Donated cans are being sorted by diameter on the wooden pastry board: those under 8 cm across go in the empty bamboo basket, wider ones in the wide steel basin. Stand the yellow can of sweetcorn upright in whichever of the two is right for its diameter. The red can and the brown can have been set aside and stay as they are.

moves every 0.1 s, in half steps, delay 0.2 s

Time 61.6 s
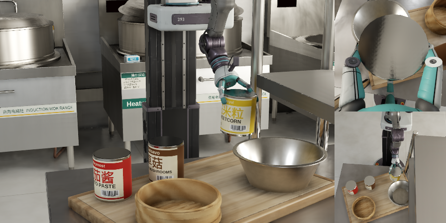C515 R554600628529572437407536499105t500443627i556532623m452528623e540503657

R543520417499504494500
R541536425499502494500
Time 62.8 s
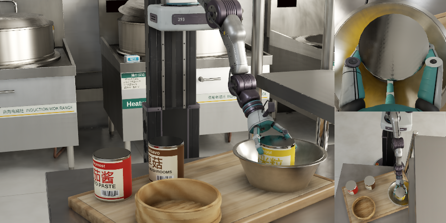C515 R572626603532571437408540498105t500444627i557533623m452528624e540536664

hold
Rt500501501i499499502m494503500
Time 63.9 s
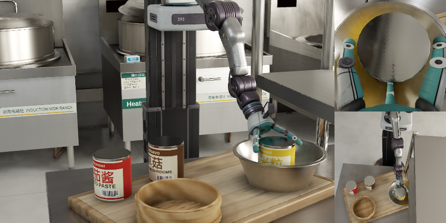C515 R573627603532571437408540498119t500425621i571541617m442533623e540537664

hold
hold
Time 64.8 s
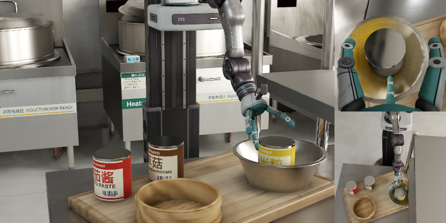C515 R564609605529570435409540503119t500425620i568539618m442533623e539515657

R434422520504510501500
R447434519504510501500
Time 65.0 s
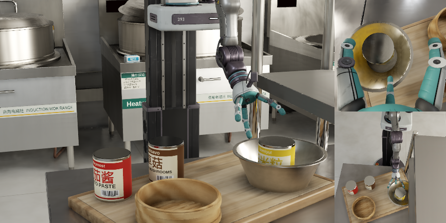C515 R555599607525571434409540509119t500425620i568539618m442533623e536505655

R458450515502508500500
R474472508
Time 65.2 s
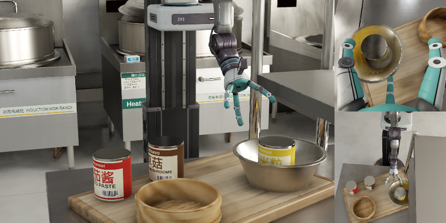C515 R551593608523572434409540512119t500425620i568539618m442533623e534496655

hold
hold
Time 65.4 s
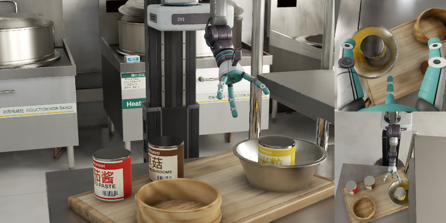C515 R548590609522572434409540513119t500425620i568539618m442533623e532493655

hold
hold
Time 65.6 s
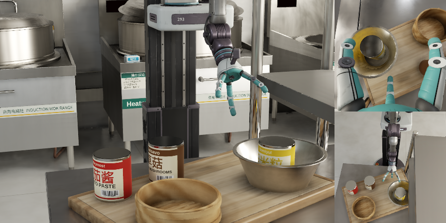C515 R548590609521572434409539513119t500425620i568539618m442533623e532493655

hold
hold
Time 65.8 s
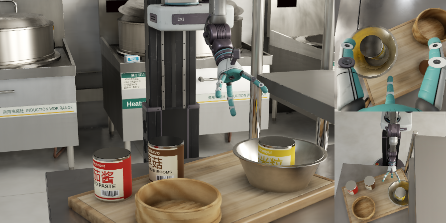C515 R548590609521572434409539513119t500425620i568539618m442533623e532493655

hold
hold
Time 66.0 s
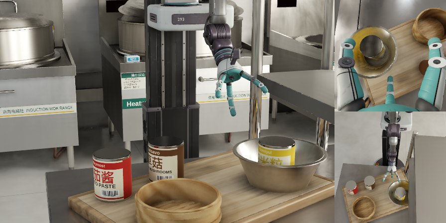C515 R548590609521572434409539513119t500425620i568539618m442533623e532493655

hold
hold
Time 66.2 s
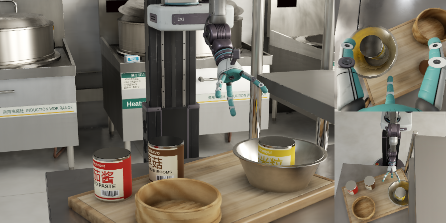C515 R548590609521572434409539513119t500425620i568539618m442533623e532493655

hold
hold
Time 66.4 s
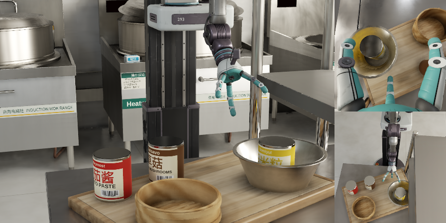C515 R548590609521572434409539513119t500425620i568539618m442533623e532493655

done
